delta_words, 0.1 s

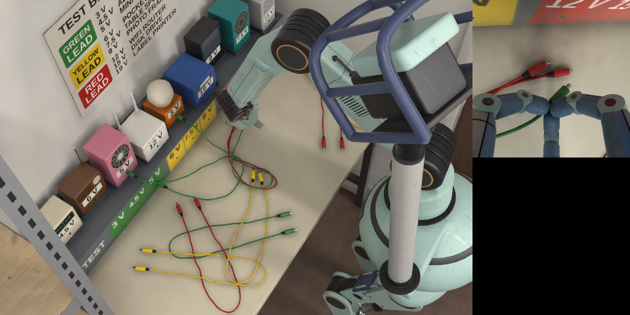R -73 1498 1081, 8 88 46, 93 -23 28, 3, tips 0 -11 131, 7 4 129, -8 5 131. Base. Camera 1541, -6 84 53, 100 7 0

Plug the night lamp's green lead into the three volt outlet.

R right 0 tipaway 0 close 3t500502500i500500501m502498498
